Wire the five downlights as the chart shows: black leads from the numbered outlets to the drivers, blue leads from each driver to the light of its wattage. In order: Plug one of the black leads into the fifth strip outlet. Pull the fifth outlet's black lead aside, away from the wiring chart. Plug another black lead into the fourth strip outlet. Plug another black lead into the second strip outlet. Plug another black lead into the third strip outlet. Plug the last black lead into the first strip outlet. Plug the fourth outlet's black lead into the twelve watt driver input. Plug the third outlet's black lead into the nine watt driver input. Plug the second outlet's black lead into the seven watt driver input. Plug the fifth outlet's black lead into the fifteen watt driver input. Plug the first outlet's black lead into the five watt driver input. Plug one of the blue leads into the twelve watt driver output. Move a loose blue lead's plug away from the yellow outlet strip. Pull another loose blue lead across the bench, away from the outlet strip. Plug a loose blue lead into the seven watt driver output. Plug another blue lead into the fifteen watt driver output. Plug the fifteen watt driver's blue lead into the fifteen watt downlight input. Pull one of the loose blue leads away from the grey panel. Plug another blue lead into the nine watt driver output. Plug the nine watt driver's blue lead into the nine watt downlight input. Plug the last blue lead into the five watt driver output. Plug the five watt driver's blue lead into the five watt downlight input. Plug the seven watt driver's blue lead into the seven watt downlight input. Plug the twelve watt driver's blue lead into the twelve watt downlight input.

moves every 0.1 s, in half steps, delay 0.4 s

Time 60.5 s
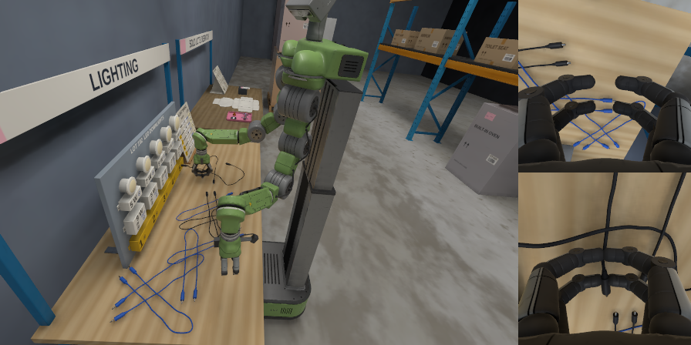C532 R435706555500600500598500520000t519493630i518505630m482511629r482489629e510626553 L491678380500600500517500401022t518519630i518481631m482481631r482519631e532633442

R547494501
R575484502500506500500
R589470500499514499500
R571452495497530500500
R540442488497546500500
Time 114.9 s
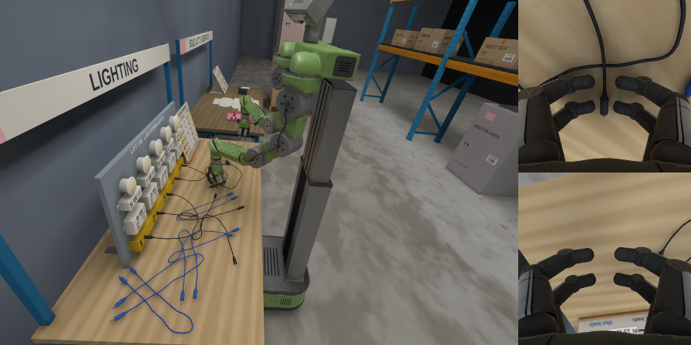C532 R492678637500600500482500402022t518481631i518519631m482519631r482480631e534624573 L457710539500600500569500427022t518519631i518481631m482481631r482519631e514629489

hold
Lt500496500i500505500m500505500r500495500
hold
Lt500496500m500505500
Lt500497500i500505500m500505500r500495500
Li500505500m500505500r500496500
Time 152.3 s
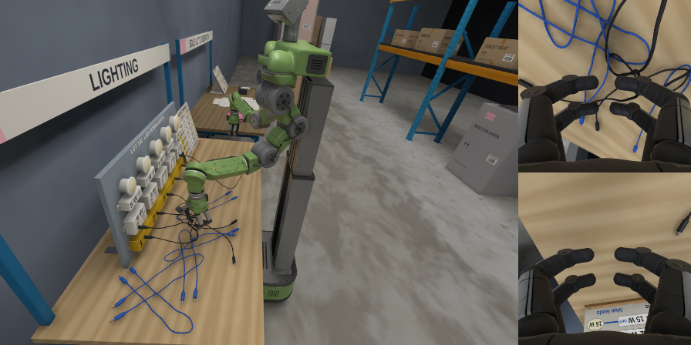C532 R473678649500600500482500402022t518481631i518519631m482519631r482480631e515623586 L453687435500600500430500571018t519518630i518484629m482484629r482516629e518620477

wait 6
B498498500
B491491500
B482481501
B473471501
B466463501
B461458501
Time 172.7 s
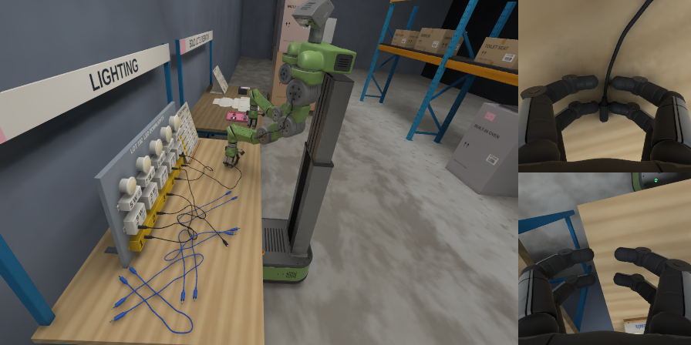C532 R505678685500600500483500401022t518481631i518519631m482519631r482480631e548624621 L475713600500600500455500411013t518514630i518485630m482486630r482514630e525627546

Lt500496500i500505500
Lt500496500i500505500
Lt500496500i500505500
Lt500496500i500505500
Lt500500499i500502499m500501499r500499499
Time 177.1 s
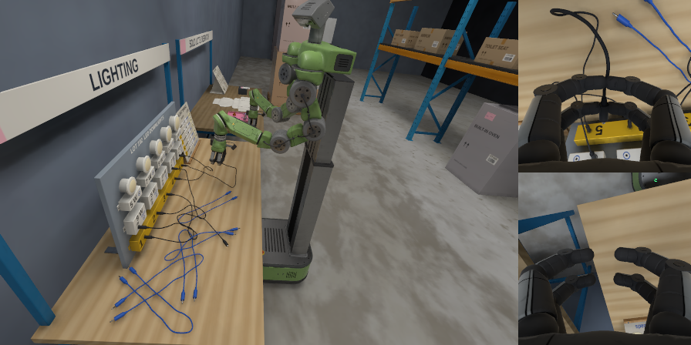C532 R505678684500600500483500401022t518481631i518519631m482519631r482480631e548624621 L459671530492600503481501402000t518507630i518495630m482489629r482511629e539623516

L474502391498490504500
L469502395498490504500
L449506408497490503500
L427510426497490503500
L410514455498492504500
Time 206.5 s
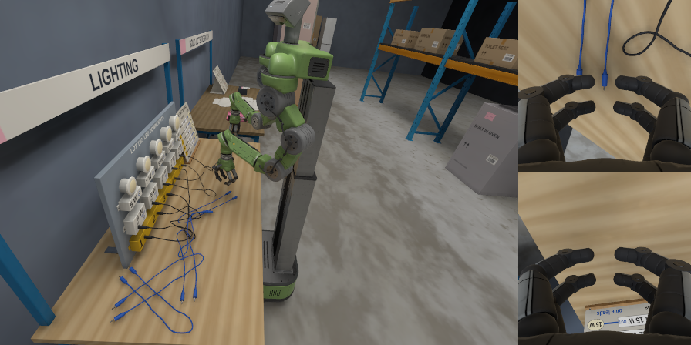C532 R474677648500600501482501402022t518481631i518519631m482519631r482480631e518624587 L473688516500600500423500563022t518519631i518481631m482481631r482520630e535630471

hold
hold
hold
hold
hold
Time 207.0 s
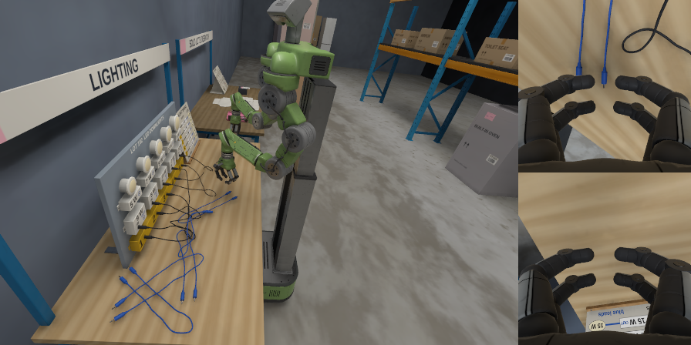C532 R475678650499600499482499402022t518481631i518519631m482519631r482480631e517624586 L474688518500600499423500563022t518519631i518481631m482481631r482520630e534630470

L503518503
L503540503
L501556501
L499560499
L500550497
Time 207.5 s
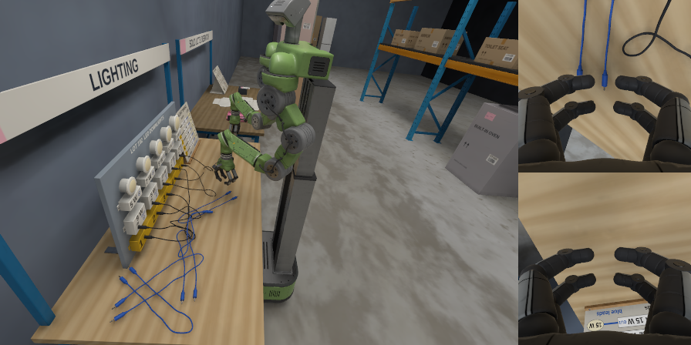C532 R475678649500600500482500402022t518481631i518519631m482519631r482480631e517624585 L473689517500600499423500563022t518519631i518481631m482481631r482520630e534631470

L501532499
L503514500
hold
hold
hold
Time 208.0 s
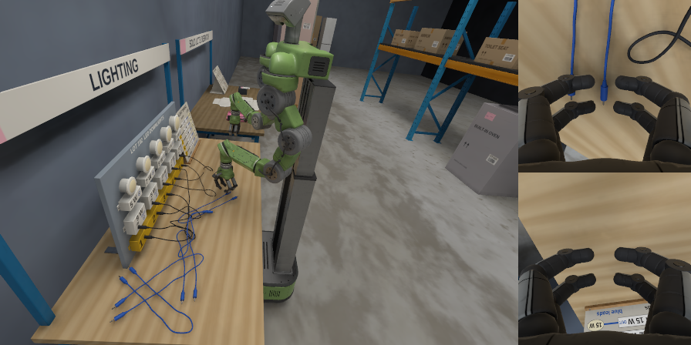C532 R475678649500600500482500402022t518481631i518519631m482519631r482480631e517624585 L473702518500600499423501563022t518519631i518481631m482481631r482520630e533634470

hold
hold
L500508497
L500518497500502500500
L499528499
L497532497503502500500
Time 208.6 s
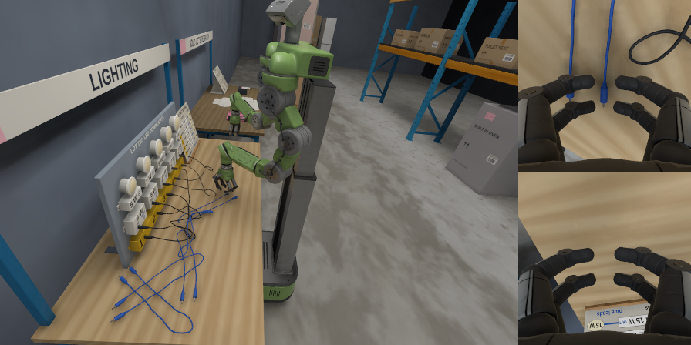C532 R475678649500600500482500402022t518481631i518519631m482519631r482480631e517624585 L474703518500600500423500563022t518519631i518481631m482481631r482520630e533634470

L497526497503502500500
L503522497
L501516499
L501514499
hold
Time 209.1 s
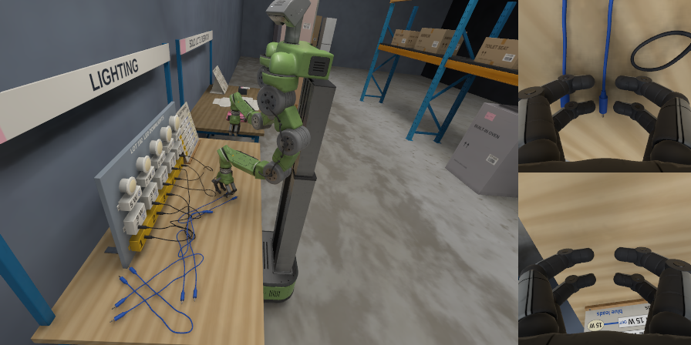C532 R475678649500600500482500402022t518481631i518519631m482519631r482480631e517624585 L473710517500600500424500564022t518519631i518481631m482481631r482520630e533636470

hold
Lt500498500i500502500m500503500r500498500
Lt500496500i500505500m500505500r500495500
hold
Lt500496500i500505500m500505500r500495500
Li500504500m500504500r500495500
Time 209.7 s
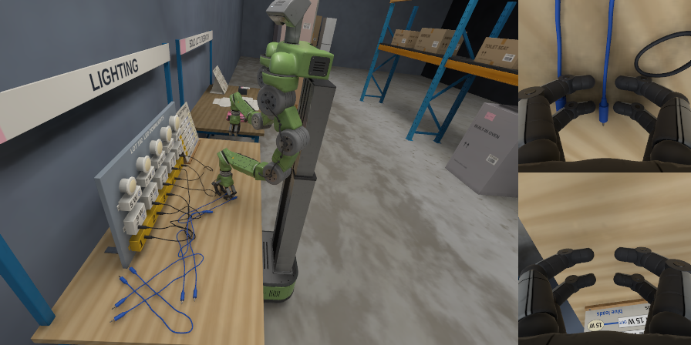C532 R475678649500600500482500402022t518481631i518519631m482519631r482480631e517624585 L473713517500600500424500565022t518519630i518481630m482481630r482519630e533636471

L501502499t500497500i500504500m500504500
Lt500497500i500504500m500500501r500500501
Lt500497500i500504500m500499500r500501500
Lt500496500i500504500
Li500504500
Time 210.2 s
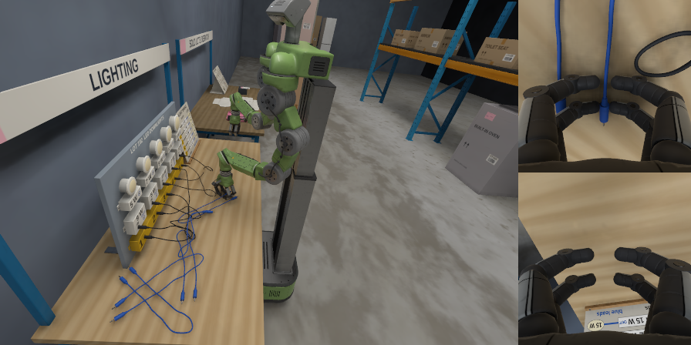C532 R475678649500600500482500402022t518481631i518519631m482519631r482480631e517624585 L473713517500600501424500565011t518514630i518487630m482487630r482513630e533636471

Lt500496501i500504501
Li500504501
Lt500496500i500505500
Lt500496499
Lt500500499i500502499m500501500r500499500
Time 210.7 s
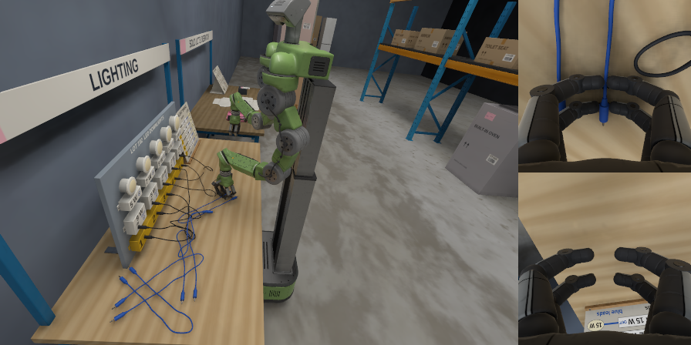C532 R475678649500600500482500402022t518481631i518519631m482519631r482480631e517624585 L473713517500600501424500565001t518509630i518492630m482486630r482514630e533636471

Lt500494495i500510493m500509495r500491495
Lt500489492i500518487m500517490r500483490
Lt500485489i500523483m500522486r500478486
Li500522484m500520487r500480487
L501494499
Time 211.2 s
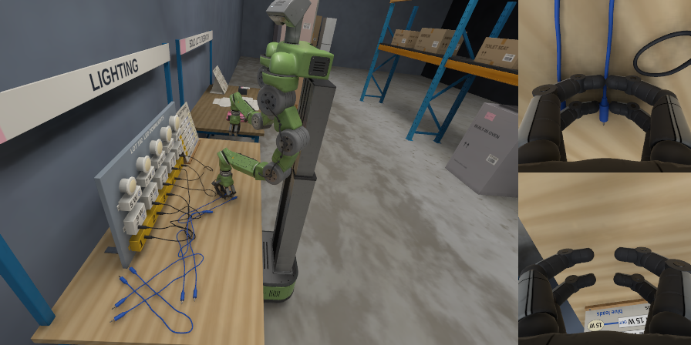C532 R475678649500600500482500402022t518481631i518519631m482519631r482480631e517624585 L473713517500600500424500565000t518509631i518493631m482486630r482514630e533636471

L501484499
L499476499t500486490
L499472499
L501472499
L501476499
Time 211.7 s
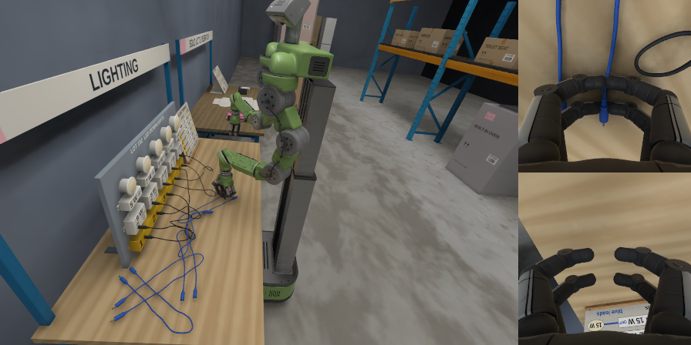C532 R475678649500600500482500402022t518481631i518519631m482519631r482480631e517624585 L473712517500600500424500565000t519507630i518495630m482489629r482511629e533636471

L500486500
hold
hold
hold
hold
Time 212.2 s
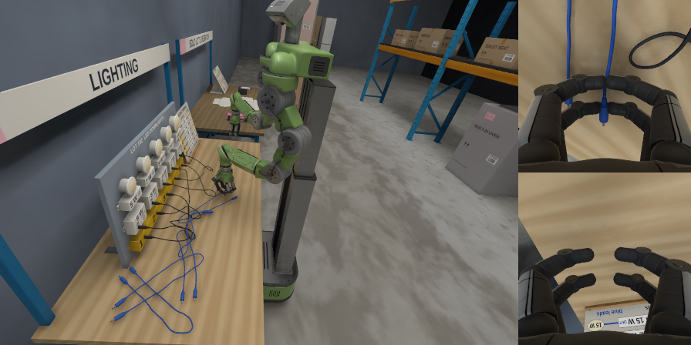C532 R475678649500600500482500402022t518481631i518519631m482519631r482480631e517624585 L473706517500600501424500565000t519507630i518495630m482489629r482511629e534635470

hold
hold
L501498499
hold
hold
hold
L501500499
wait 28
L501476499500494500500
L501450499501482499500
L500426506501466499500
L495412515501452499500
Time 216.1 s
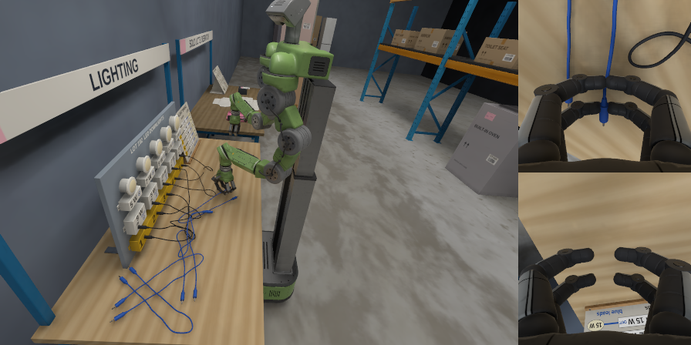C532 R475678649500600500482500402022t518481631i518519631m482519631r482480631e517624585 L473705517500600500424500565000t519507630i518495630m482489629r482511629e533635470

L487422528503442497500
L480442540503436497500
L475462550504434499500
L472474555504434499500
L472480558504434499500
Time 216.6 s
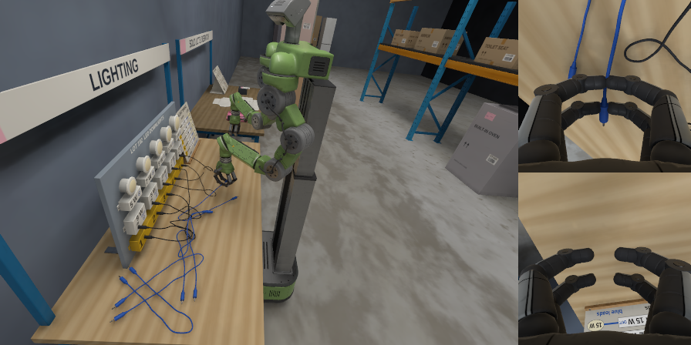C532 R475678649500600500482500402022t518481631i518519631m482519631r482480631e517624585 L472690519500600502411499545000t519507630i518495630m482489629r482511629e533631470

L472484558506436500500
L472484558504436502500
L473482560504436502500
L472482561504434502500
L470484562503434503500
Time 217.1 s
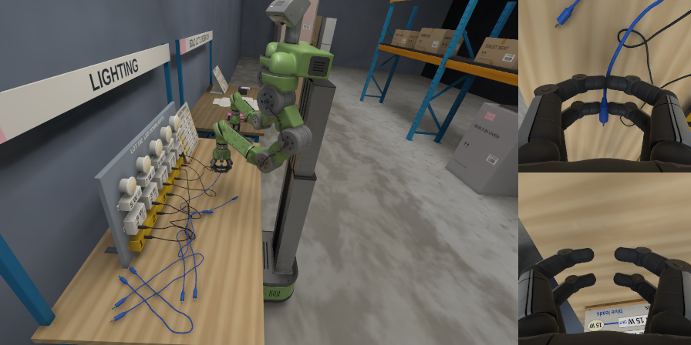C532 R475678649500600500482500402022t518481631i518519631m482519631r482480631e517624585 L465680533499600505401500485000t519507630i518495630m482489629r482511629e523627478

L466484564504436504500
L459486562504436504500
L445490558504436504500
L430494553504438504500
L413504539501446504500
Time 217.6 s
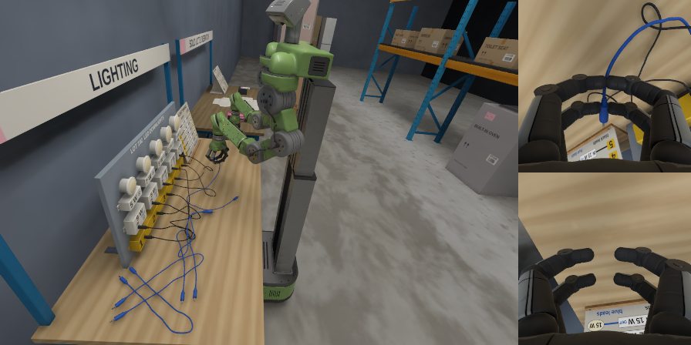C532 R475678649500600500482500402022t518481631i518519631m482519631r482480631e517624585 L457676550494600506429500430000t519507630i518495630m482489629r482511628e512623490

L401512522501456504500
L405516508503468503500m500520487
L419514501503478503500
L442510499501486504500
L465506497501490504500
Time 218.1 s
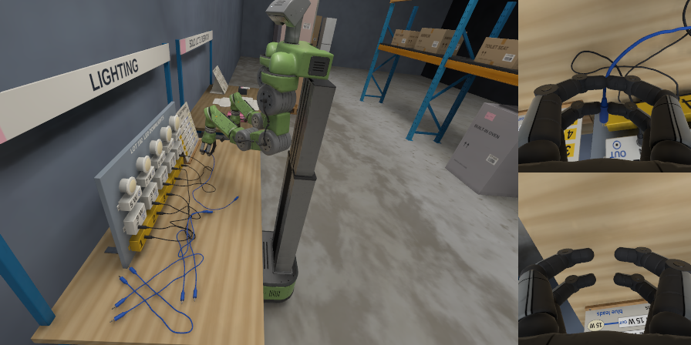C532 R475678649500600500482500402022t518481631i518519631m482519631r482480631e517624585 L439675565489599502479499402000t519507630i518495630m482489629r482511628e498616506

L485504495
L497500497
hold
hold
hold
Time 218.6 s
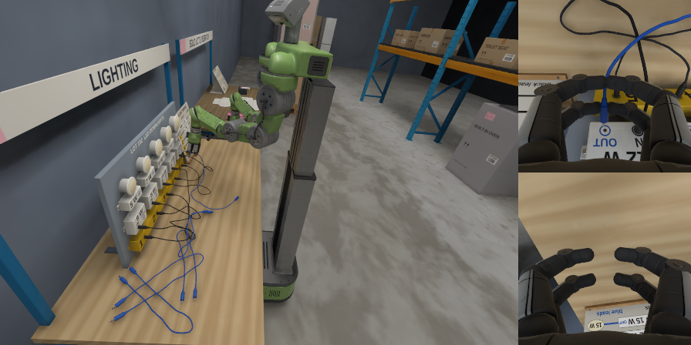C532 R474678649500600500482500402022t518481631i518519631m482519631r482480631e517624585 L420678567487599500499500400000t519507630i518495630m482489629r482511629e484612514

hold
L502498496
hold
hold
hold
L500500497
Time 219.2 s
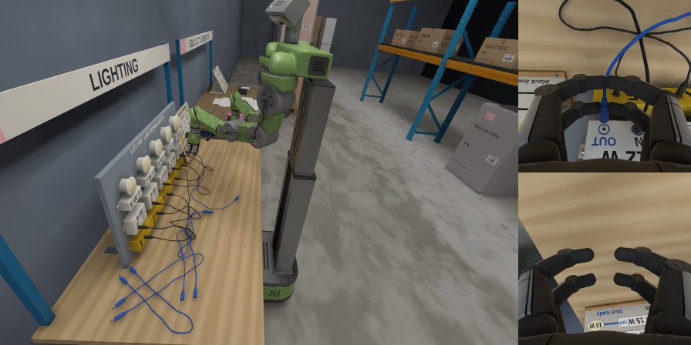C532 R475678649500600500482500402022t518481631i518519631m482519631r482480631e517624585 L419679567486599500500500400000t519507630i518495630m482489629r482511629e484612514

L496500498
L493498498
L493496498
L493498498
L494500497
L496496498
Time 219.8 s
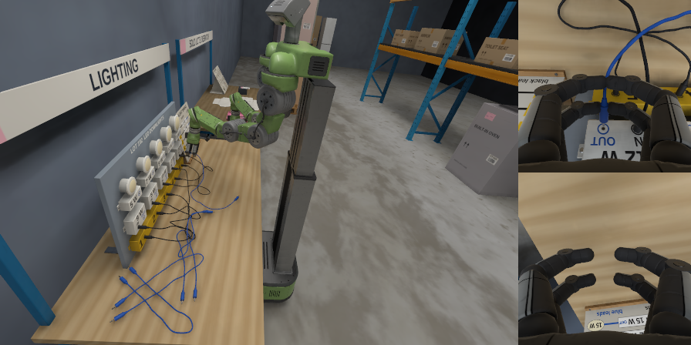C532 R475678649500600500482500402022t518481631i518519631m482519631r482480631e517624585 L418679567486599500500500400000t519507630i518495630m482489629r482511629e484612514

L496492498
L496490498
L493488498
L490488498
L490492498
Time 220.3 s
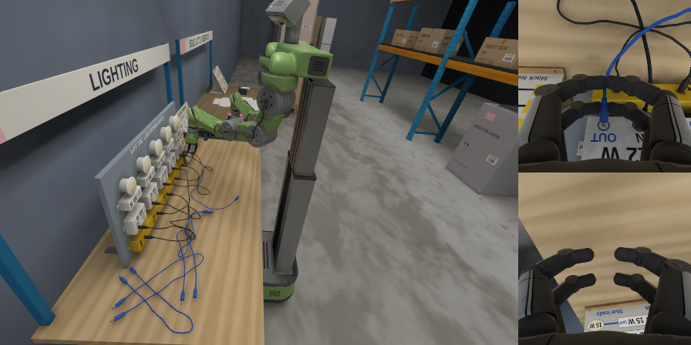C532 R475678649500600500482500402022t518481631i518519631m482519631r482480631e517624585 L416678567486599500500500400000t519507630i518495630m482489629r482511629e482611515

L489494499r500480487
L487494498
L486492497
L483490499
L480490499
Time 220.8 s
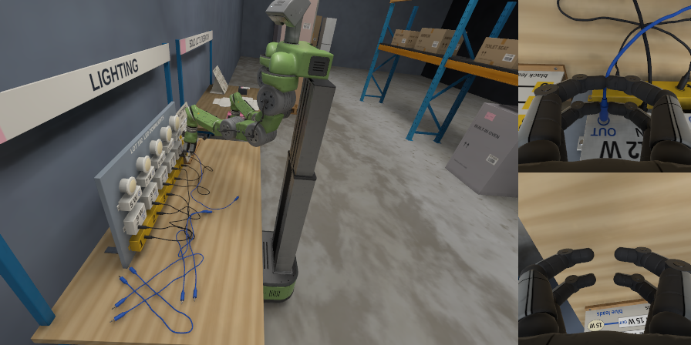C532 R475678649500600500482500402022t518481631i518519631m482519631r482480631e517624585 L415677567487599500500500400000t519507630i518495630m482489629r482511629e481610515

L477490499
Lt500486490
L487490498
L490492498
L496494498
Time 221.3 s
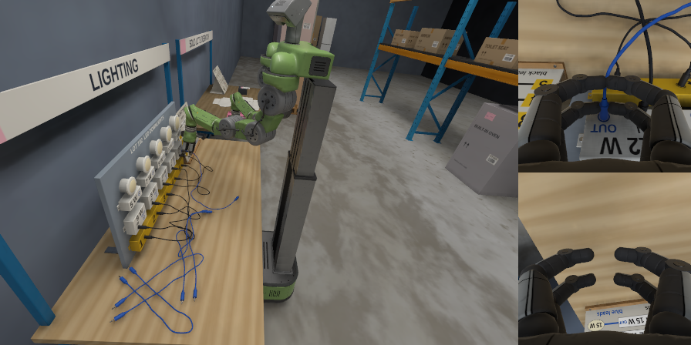C532 R475678649500600500482500402022t518481631i518519631m482519631r482480631e517624585 L413677567487599500499500400000t519507630i518495630m482489629r482511629e479609516

L499496499
L501496499
L504496499
hold
hold
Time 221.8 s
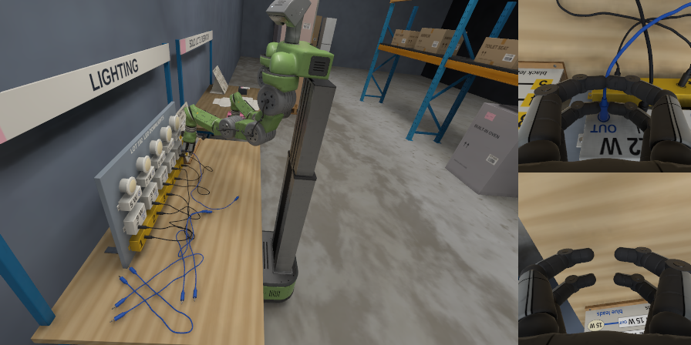C532 R475678649500600500482500402022t518481631i518519631m482519631r482480631e517624585 L413677567486599500499500400000t519507630i518495630m482489629r482511629e479609516

hold
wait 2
Le504538499
hold
L503498497t500487491i500520486m500519488r500481488
Lt500494495i500510492m500512493r500489493
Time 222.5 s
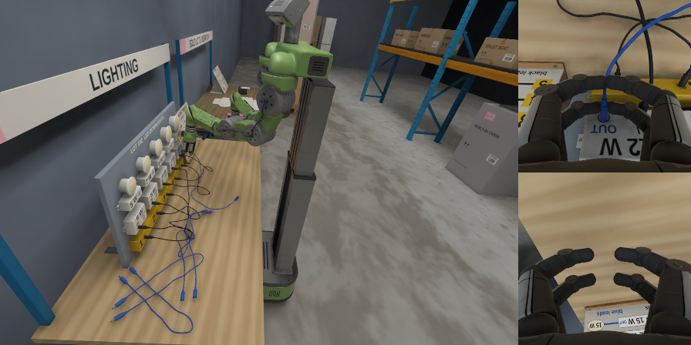C532 R474678649500600500482500402022t518481631i518519631m482519631r482480631e517624585 L413677567487599500500500400000t519507630i518495630m482489629r482511629e480609516

Lt500505499i500495499m500500499r500500499
Lt500510501i500488501m500494501r500506501
Lt500510501i500487501m500494501r500507501
Lt499508502i500489502m500494501r500506501
Lt500503501i500495501m500497501r500503501
Lt500500501i500499500m500499500
Lt500499500i500501500m500501500r500499500
L503490497m500501500
L514484498
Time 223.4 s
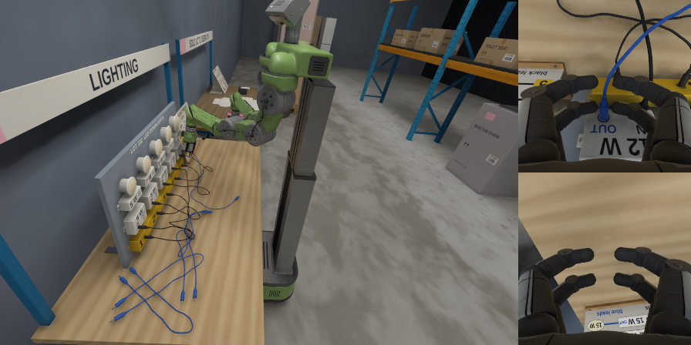C532 R475678649500600500482500402022t518481631i518519631m482519631r482480631e517624585 L413677567486599500500500400018t519517630i518483630m482483630r482517630e480609516

L538484497500496500500
L564486499500492500500
L591484498501490499500
L606482495500488497500
L610482487500484497500
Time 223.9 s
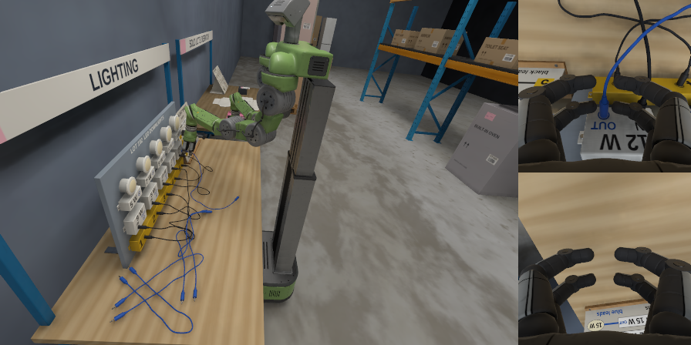C532 R475678649500600500482500402022t518481631i518519631m482519631r482480631e517624585 L414676567486599500500500400019t518518631i518483631m482483631r482517630e481609515

L596488466500478497500
L571498435499468496500
L544506409499460493500
L519512393500456494500
L505516387500456494500
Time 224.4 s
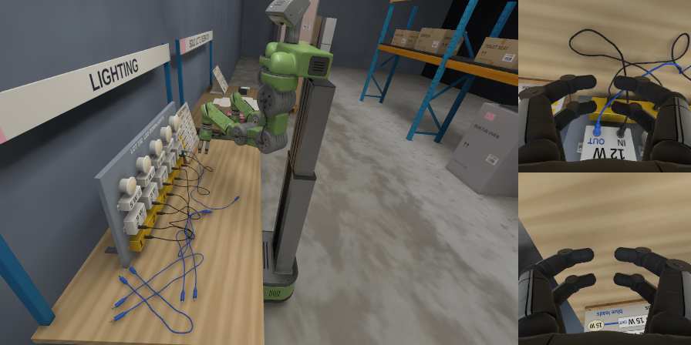C532 R475678649500600500482500402022t518481631i518519631m482519631r482480631e517624585 L438671565486599500510501401019t518517631i518483631m482483631r482517630e498613507

L501518388500458494500
L501518388500458497500
L499518387500456497500
L498516388500458497500
L498516388500458497500
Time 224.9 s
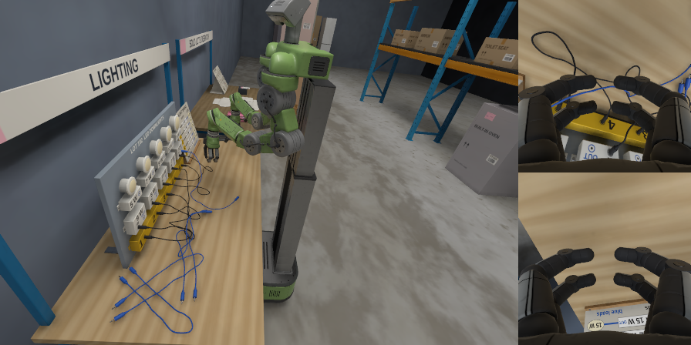C532 R475678649500600500482500402022t518481631i518519631m482519631r482480631e517624585 L449673542491600497545501410019t518517631i518483631m482483631r482517630e510615490

L498516388500458497500
L498516388501458499500
L497518389501458499500
L491518389501458499500
L488516389500460500500
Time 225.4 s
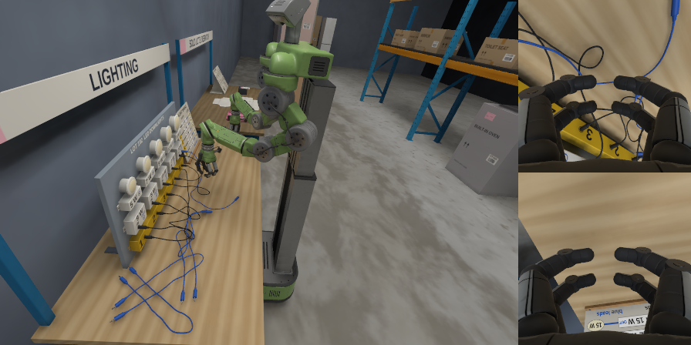C532 R475678649500600500482500402022t518481631i518519631m482519631r482480631e517624586 L448677511496600496576501435019t518517631i518483631m482483631r482517630e520615480

L489516391500460500500
L495516388501460499500
L501500499500500500500
hold
hold
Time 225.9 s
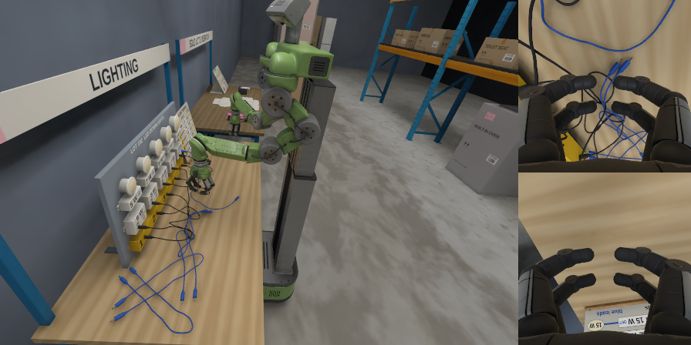C532 R475678649500600500482500402022t518481631i518519631m482519631r482480631e517624585 L447682481499600498595501469019t518517631i518483631m482483631r482517630e524616478

hold
hold
L497500497t500501500i500499500m500499500r500501500
L481502485500496500500i500498500m500498500r500502500
L462504467500490500500
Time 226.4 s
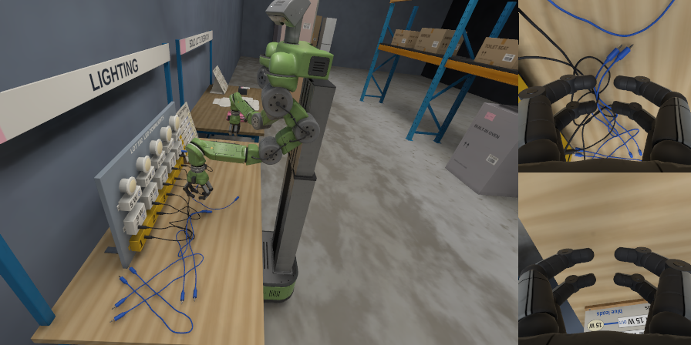C532 R475678649500600500482500402022t518481631i518519631m482519631r482480631e517624585 L446683475499600498597500476019t518517631i518483631m482483631r482517630e523616479

L440504446501484501500t500501500
L431506428501478501500
L464508411500472500500
L513510404500468500500
L552510423501470501500
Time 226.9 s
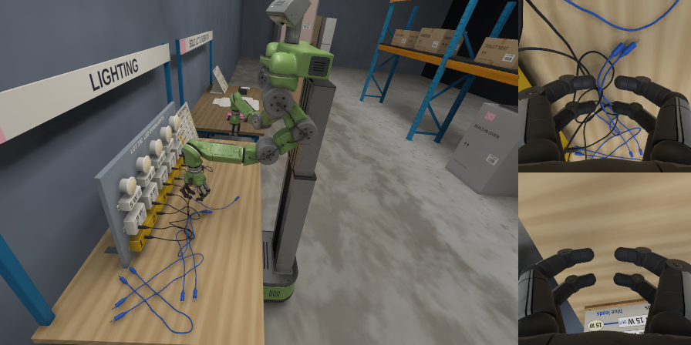C532 R475678649500600500482500402022t518481631i518519631m482519631r482480631e517624585 L442684472500600498598500480021t518518631i518481631m482481631r482518630e519616478

L570508447501476501500
L560506464500482500500
L534504477497488500500
L513502488
L504502496
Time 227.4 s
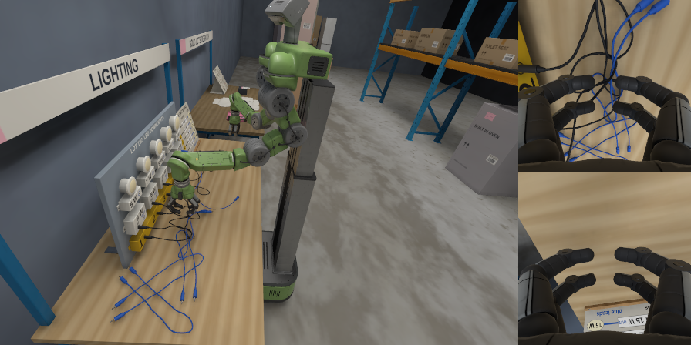C532 R474678649500600500482500402022t518481631i518519631m482519631r482480631e517624585 L437686450500600501600500505022t518519631i518481631m482480631r482519630e511617475

hold
Le497518500
Le497518500
hold
hold
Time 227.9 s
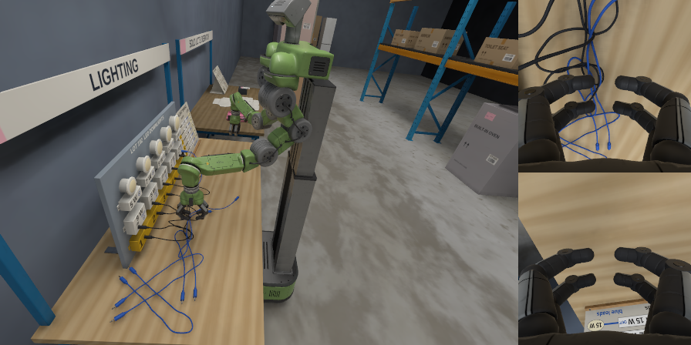C532 R475678649500600500482500402022t518481631i518519631m482519631r482480631e517624585 L446687445500600500599500514022t518519631i518481631m482481631r482519630e516617476

hold
hold
L501500501
hold
hold
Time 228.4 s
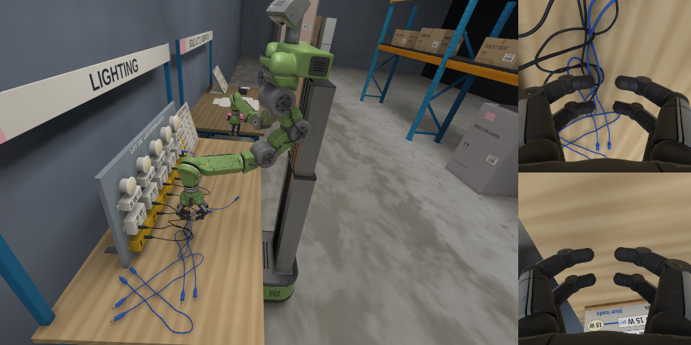C532 R475678649500600500482500402022t518481631i518519631m482519631r482480631e517624585 L446687445500600500599500514022t518519631i518481631m482481631r482519630e516619476

hold
hold
Le497516500
hold
Le497518500
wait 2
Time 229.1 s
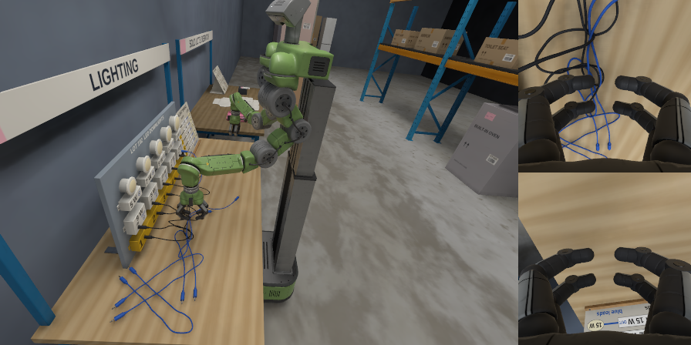C532 R475678649500600500482500402022t518481631i518519631m482519631r482480631e517624585 L446687445500600500599500514022t518519631i518481631m482481631r482519630e517619476

hold
B499502500
B495509500
B490519500
B484529500
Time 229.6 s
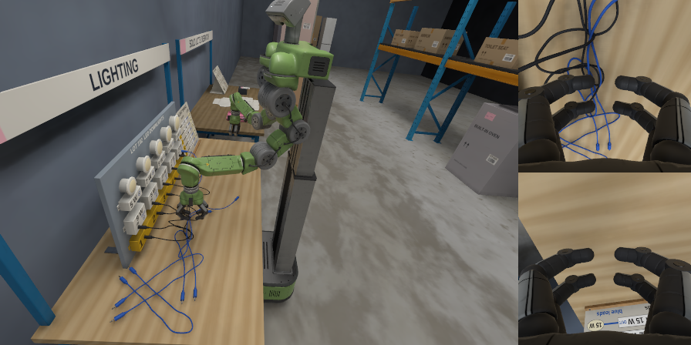C532 R475678649500600500482500402022t518481631i518519631m482519631r482480631e517624585 L446687445500600500599500514022t518519631i518481631m482481631r482519630e517621476

B479538500
B475545500
B472551499
B469555499
B469556500
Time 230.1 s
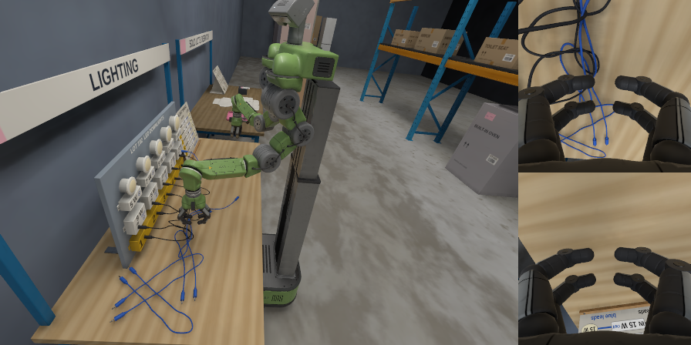C532 R481678638500600500482500402022t518481631i518519631m482519631r482480631e524624573 L452687434500600499599500514022t518519631i518481631m482481631r482519630e523621464

B469556500
B470553500
B473549500
B477543500
B481535499
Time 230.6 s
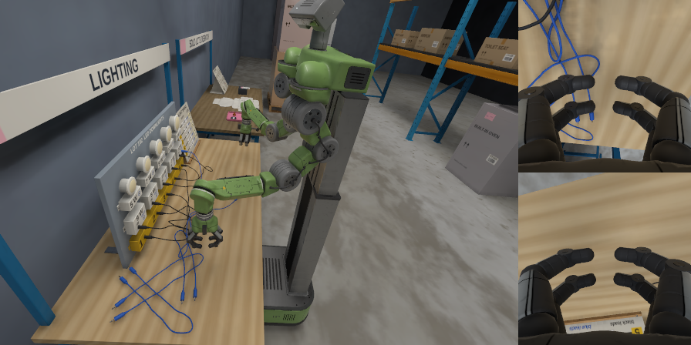C532 R498678607500600500482500402022t518481631i518519631m482519631r482480631e540624544 L469687403500600500599500514022t518519631i518481631m482481631r482519630e540621434

B485526500
B491516500
hold
hold
hold
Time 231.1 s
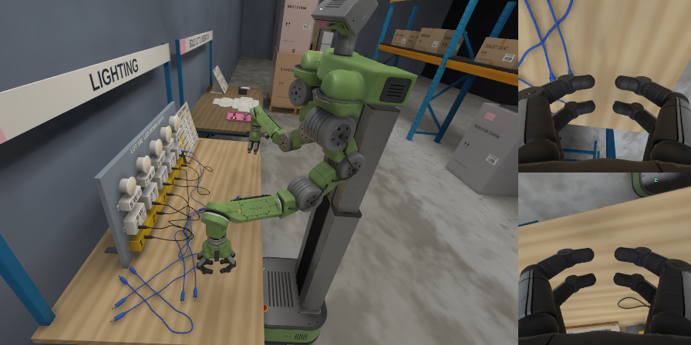C532 R510677586499600500482500402022t518481631i518519631m482519631r482480631e551624525 L481688382500600500599500514022t518519631i518481631m482481631r482519630e550621415

hold
hold
hold
L483502494500500503500
L458508495500500506500
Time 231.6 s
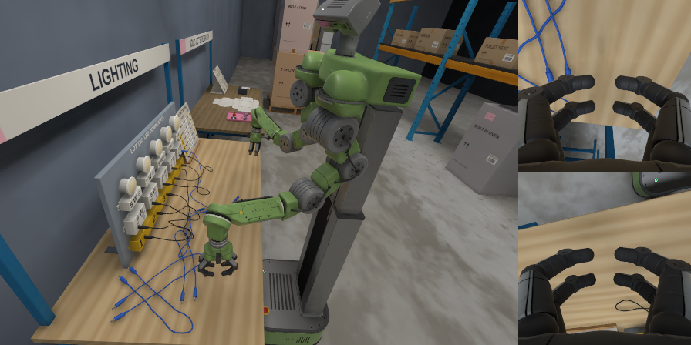C532 R511678585500600500482500402022t518481631i518519631m482519631r482480631e553624521 L481687381500600500599500514022t518519631i518481631m482481631r482519630e552621411

L431520498498500510500
L417534498498500513500
L432548497498500513500
L456554497499500511500
L482546498500500508500
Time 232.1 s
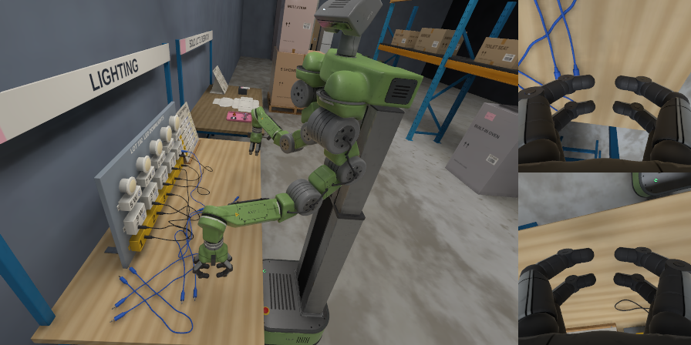C532 R511677584500600500482500402022t518481631i518519631m482519631r482480631e553624521 L475689380497600500599503514022t518519631i518481631m482481631r482519630e549622410

L497532500
L503516500
hold
hold
hold
